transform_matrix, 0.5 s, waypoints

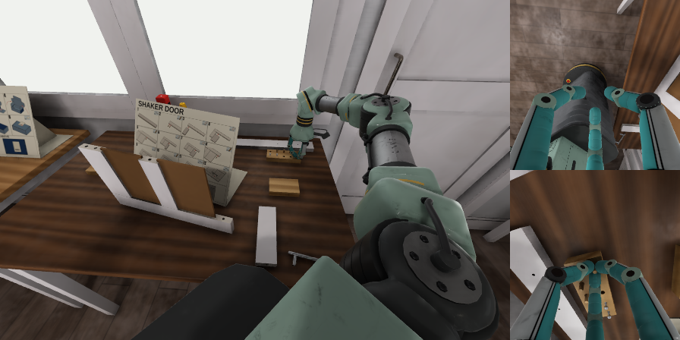R 468 -623 37, 0 0 -100, 2 100 0, 3, tips 0 -10 146, 8 5 147, -9 5 147. L 382 257 338, 0 1 -100, 99 -17 0, 32, tips 0 24 146, 21 -12 146, -20 -11 146. Base. Head -40 42. Camera 89 -56 542, 56 -48 -67, -65 -76 0
right matrix: -1.000 0.020 -0.002 0.468 0.020 1.000 0.003 -0.623 0.002 0.003 -1.000 0.037; gripper: 0.003; thumb: 0.000 -0.010 0.146; index: 0.008 0.005 0.147; middle: -0.009 0.005 0.147
left matrix: 0.169 0.986 -0.001 0.382 0.986 -0.169 0.007 0.257 0.007 -0.002 -1.000 0.338; gripper: 0.032; thumb: 0.000 0.024 0.146; index: 0.021 -0.012 0.146; middle: -0.020 -0.011 0.146
base: 0.000 0.000 0.000
head: -0.705 0.732

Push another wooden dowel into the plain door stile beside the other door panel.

right matrix: -1.000 0.020 0.003 0.468 0.020 1.000 -0.002 -0.623 -0.003 -0.002 -1.000 0.097; gripper: 0.000; thumb: 0.000 -0.004 0.144; index: -0.001 0.000 0.142; middle: 0.000 0.000 0.142
left matrix: 0.169 0.986 -0.001 0.382 0.986 -0.169 0.006 0.257 0.006 -0.002 -1.000 0.338; index: 0.020 -0.012 0.146
head: -0.704 0.732
